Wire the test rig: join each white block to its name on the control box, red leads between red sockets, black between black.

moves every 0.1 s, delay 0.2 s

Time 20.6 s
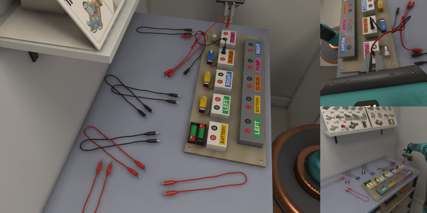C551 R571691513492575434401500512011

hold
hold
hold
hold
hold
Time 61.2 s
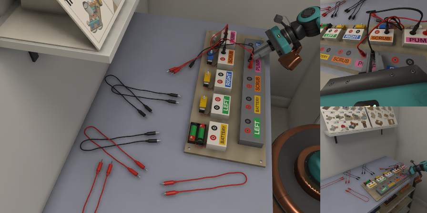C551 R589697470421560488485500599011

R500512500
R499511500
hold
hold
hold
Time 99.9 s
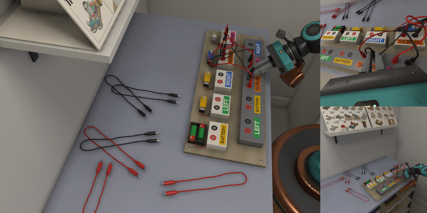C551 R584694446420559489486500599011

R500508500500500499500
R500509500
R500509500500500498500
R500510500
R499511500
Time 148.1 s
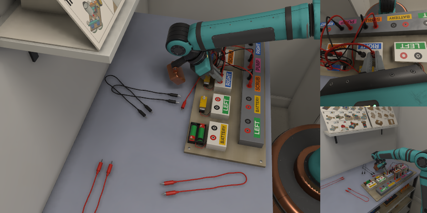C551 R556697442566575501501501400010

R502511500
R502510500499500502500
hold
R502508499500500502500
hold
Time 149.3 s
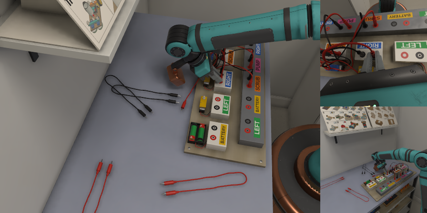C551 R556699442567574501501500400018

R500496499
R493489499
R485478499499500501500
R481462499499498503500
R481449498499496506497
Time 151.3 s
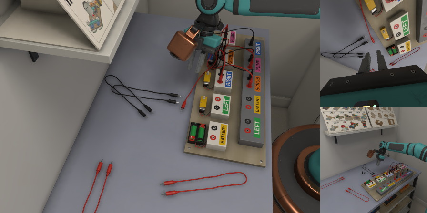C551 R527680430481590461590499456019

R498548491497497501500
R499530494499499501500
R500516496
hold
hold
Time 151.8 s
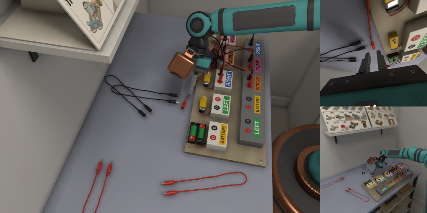C551 R524701426481585450594500465019

hold
R499506492
R497514486
R497520484
R499520489
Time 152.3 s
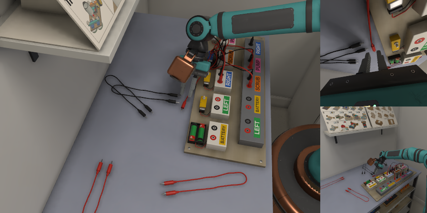C551 R523704424481585450594500465019

R502516493
R503512496
R503507498
hold
hold
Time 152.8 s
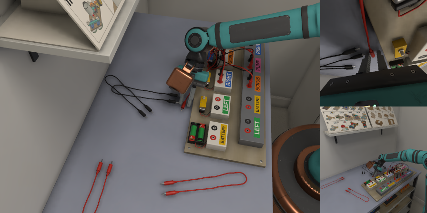C551 R523711421481585450594500465019

hold
R501499499500500500481
hold
hold
hold
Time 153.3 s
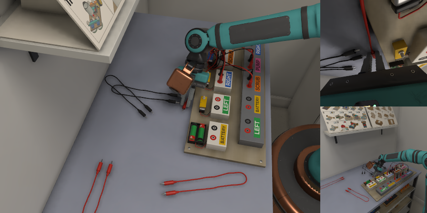C551 R523711421481585450594500465011

R501497500500501500500
R501485500501503500500
R501469501502505499500
R501447501504508499500
R501430503505512498500
R503420505507516497500
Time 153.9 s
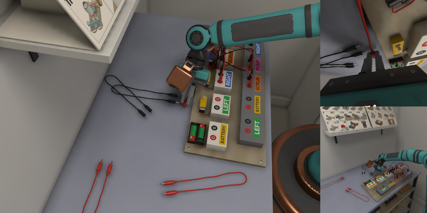C551 R523703422480586453592500460010

R504417510507521496500
R506419517509528494500
R508425524509534492500
R512441533510541490500
R514458539510545489500
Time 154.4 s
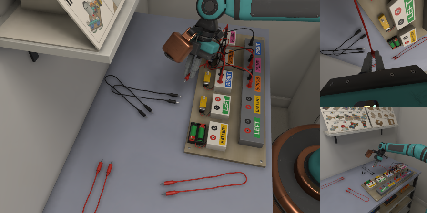C551 R525674426474591467578499437010

R517477544509548487500
R518489545507549486500
R520497545505549485500
R521500544503549484500
R522500542500549483500
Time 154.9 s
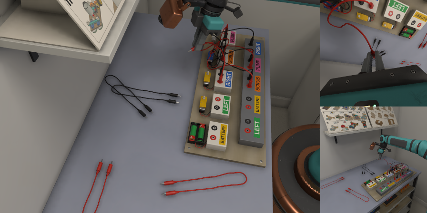C551 R531660442479598494523499403010

R523501540498549483500
R524500538495549484500
R524501537493549484500
R524500535491549485500
R524500534489549486500
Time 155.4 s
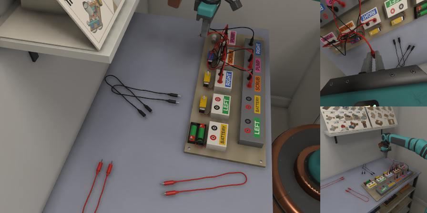C551 R540660459500600499454499411010

R525500533487549489500
R526499532486549491500
R526499530485549493500
R526498527484548495500
R526499525483548498500
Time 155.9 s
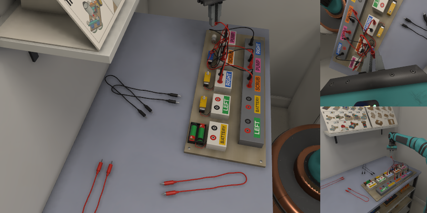C551 R550660473509597477407499462010

R527498522483548500500
R529498519483549503500
R530498517484549505500
R532498514486548507500
R533498511487548509500
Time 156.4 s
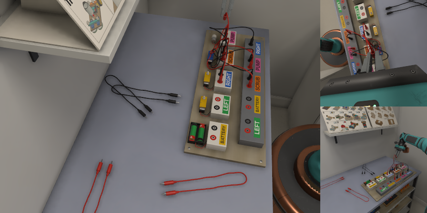C551 R562660484481587454407500538010

R536497506488549511500
R538498503489549513500
R540499499491549514500
R541503498494549515500
R541510496496549515500
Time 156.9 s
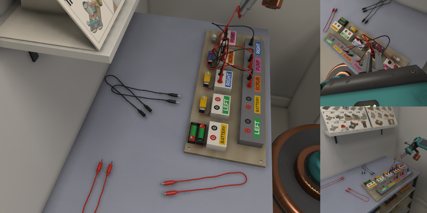C551 R574660486443574465448500585010

R540521496498548516500
R534541497500541513500
R526558499501532510500
R516566500502521506500
R509562500501512503500
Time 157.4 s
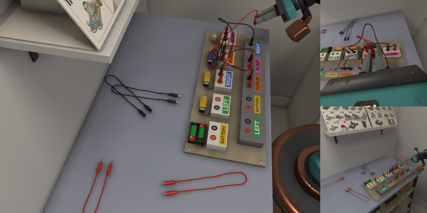C551 R591671485418556512515500599010

R504548500
R502534500500502500500
R501520500
R501511500
hold
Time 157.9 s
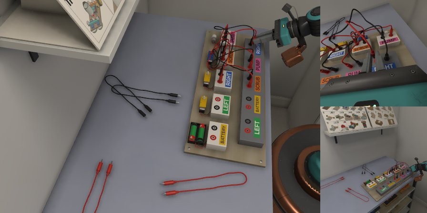C551 R593690485418553522525500597010

hold
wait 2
R501500500
R501502500
R500504501
R500505501
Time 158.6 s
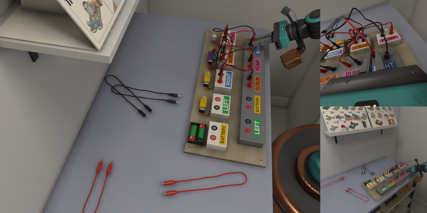C551 R593692485418553521525500597010

R500506501
R501506500
R501506500
R501506500
R501507500
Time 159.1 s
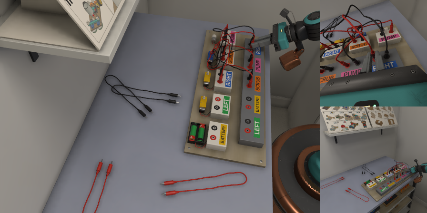C551 R592694486418553521525500597010

R501507500500500499500
R501509500
R500509500
R500510500
R500511500
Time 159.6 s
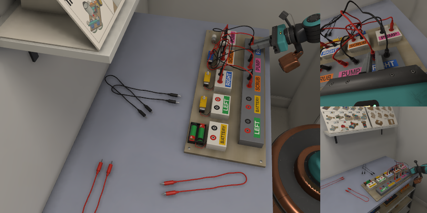C551 R592696486418553521525500597010

R500511500
R500509500499500498500
hold
hold
R500504500499500498500
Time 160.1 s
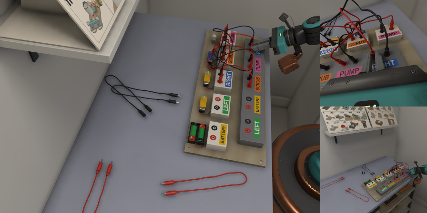C551 R592698485418552522525499597010

R501501500499500499512
hold
R501500500
hold
R502497500
R511492497
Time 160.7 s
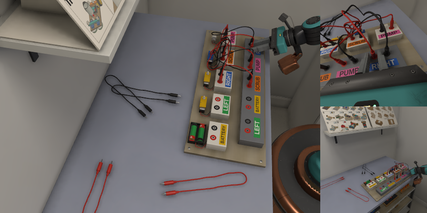C551 R592698486418553522526500597022

R519484495500499500500
R521469491499493497500
R514457489499485494503
R499453487499473489500
R486457486499463486500
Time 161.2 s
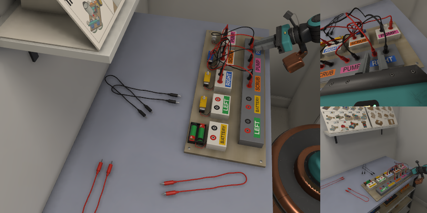C551 R597692484418554518522500598022

R475469484501456484500
R470479483502452484500
R468487481504451485500
R468491481506450486500
R468494480508450487500
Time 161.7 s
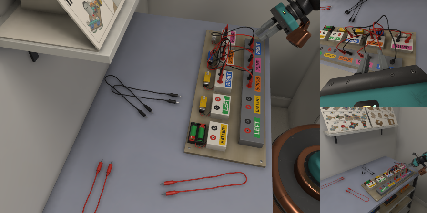C551 R590678477432570478469500595025

R467495480510450489500
R467496480511451491500
R467496481512452492500
R468497481513452494500
R467498482514452496500
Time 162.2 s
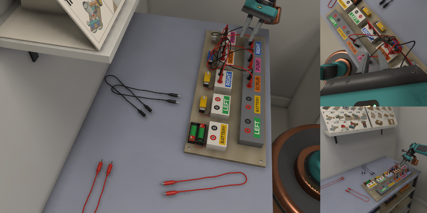C551 R576676470472584454415501552025

R467498482515451499500
R466498482515452501500
R467498482515452503500
R466499482514452505500
R466499482513452507500
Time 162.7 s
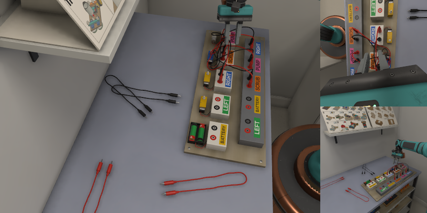C551 R564676464504593464400501492025

R465499482512452509500
R466500482511452511500
R465499482510452513500
R465500482508452514500
R464500482506453515500
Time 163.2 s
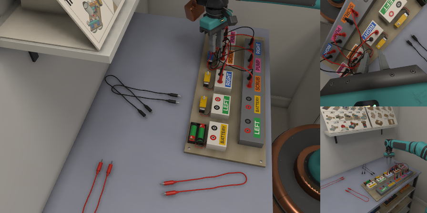C551 R548676456511599491434500425025

R465500482504453516500
R465500481502453517500
R465500481499452517500
R464501481497452517500
R464501481495452516500
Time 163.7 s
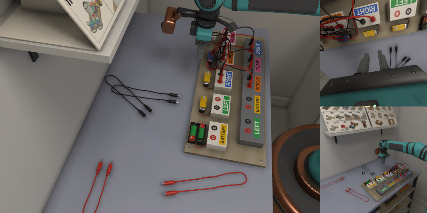C551 R533677449492600500497500400025

R464501481493453516500
R465501480491453515500
R465503480489453513500
R466503480487452511500
R465504480485452510500
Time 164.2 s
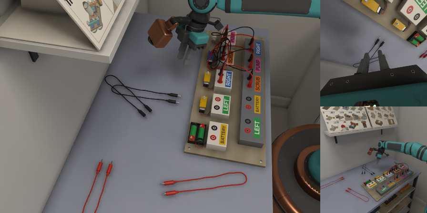C551 R517678441477595481561499421025

R466504480484452508500
R466505480483452506500
R467507480482452503500
R467509480482452501500
R468512479482452498500
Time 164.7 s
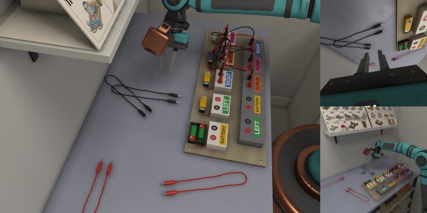C551 R504680434487587453596499472025

R469517479483454497500
R475531480486460495500
R482545482489469495500
R490548485493480496500
R496541488496489498500
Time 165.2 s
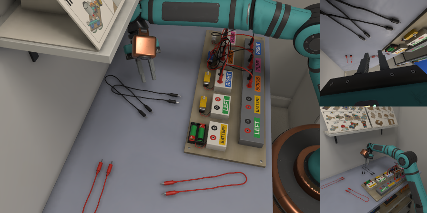C551 R490688425529573438591499542025

R500527493
R502514496
hold
R501501499
R501500499500500500500
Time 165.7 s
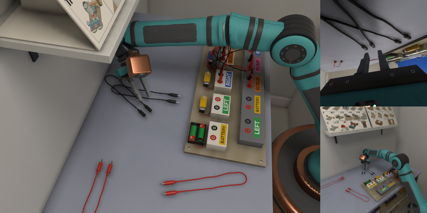C551 R488702421540569439584500554025

hold
hold
hold
R504503495
R507508491
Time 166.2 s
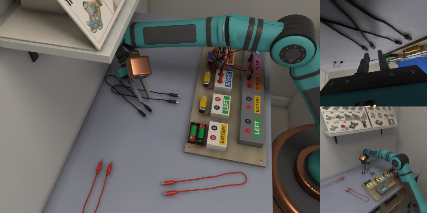C551 R488703421540569439584500554025

R509513488500499501500
R508515490
R506515493
R503513496
R502508497
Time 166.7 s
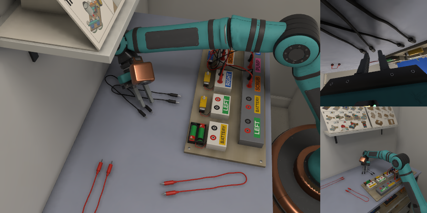C551 R491708418540569440583500555025

R501504498
hold
hold
hold
R501498499501500500475
hold
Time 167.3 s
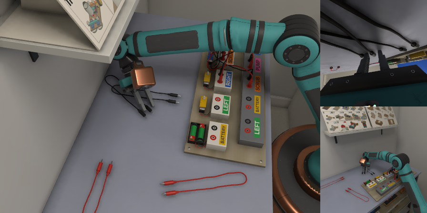C551 R491710417540569440583500555025

hold
hold
R501497499
R503487498503502502500
R507475496507503504500
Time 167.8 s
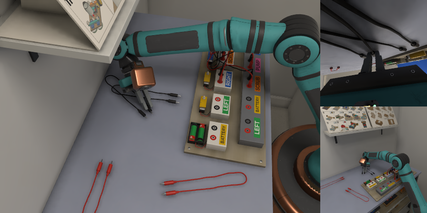C551 R491710417540569440583500555011

R518463490515507509500
R529457485523511514500
R539459480530515517500
R544464478534516518500
R547471476537517516500
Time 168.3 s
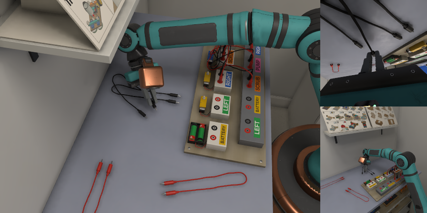C551 R498697413524585454589499545011

R550475474539518515500
R553477473541519513500
R555478473543519512500
R556480473543519509500
R556482473544519506500
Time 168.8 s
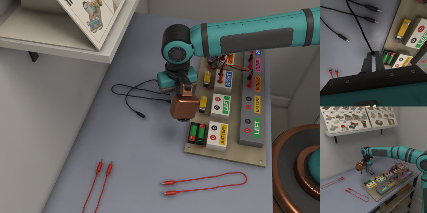C551 R519687403500600505598499520011

R555485474543520503500
R553489475542519501500
R544502480534516500500
R532518485524511499500
R518526493513506499500
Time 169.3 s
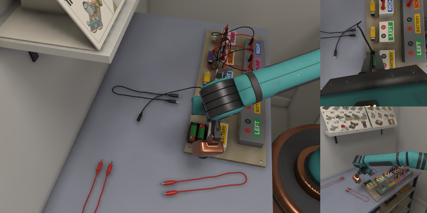C551 R539682393503582557600500495011

R508525497
R504517500
R502510501
R501505501
hold
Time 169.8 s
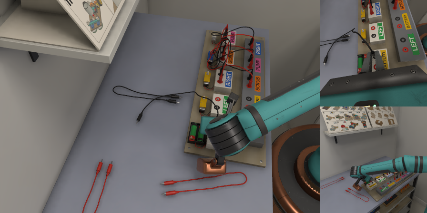C551 R545691389508572569599500488011

hold
hold
hold
hold
R501499501
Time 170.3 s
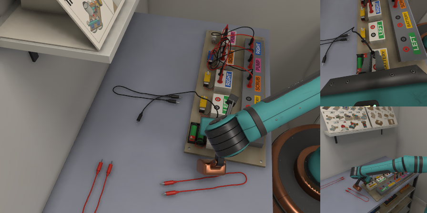C551 R545692389508572569599500488011

R501499502
hold
hold
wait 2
R501500501
R501503502
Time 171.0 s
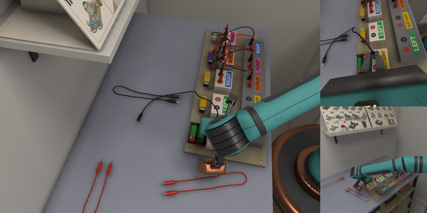C551 R545692390508572569599500488011

R501505502
R501505501
R501505501
R501506501
R501507501499500500500
R501507501
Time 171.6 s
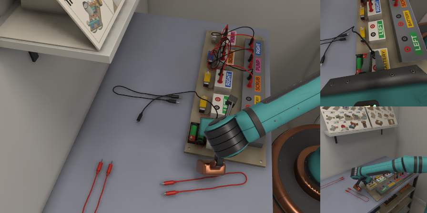C551 R545694390508572569599500488011

R501508501
R501508501499500501500
R501509502
R501509502
R501511502498500500500
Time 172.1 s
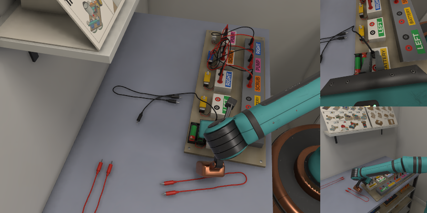C551 R545697390508572569599500488011

R501512502
hold
R501508502
hold
hold
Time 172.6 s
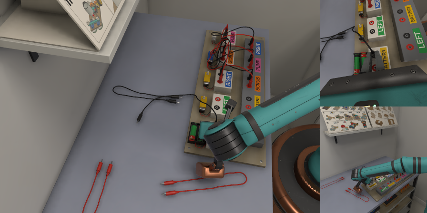C551 R545698390508572569599501488011

R501504502499500500500
R501500501499500500511
R501499501
R501498501499500500500
hold
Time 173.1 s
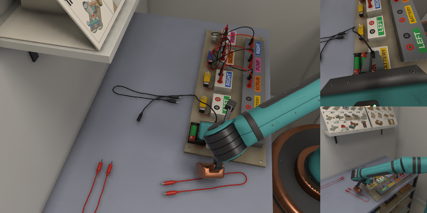C551 R545699390508572569599500488022

R501496499
R500489492
R499478484
R498461479496502500500
R496449478491506501500
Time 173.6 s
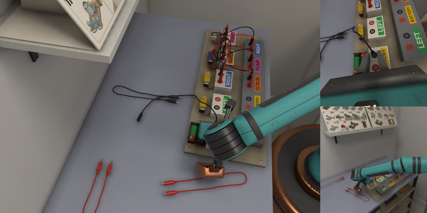C551 R545697389508572569599500488022

R491450477481515504500
R486461474472523507500
R480477471466529511500
R478489469463532514500
R476498468464533518500
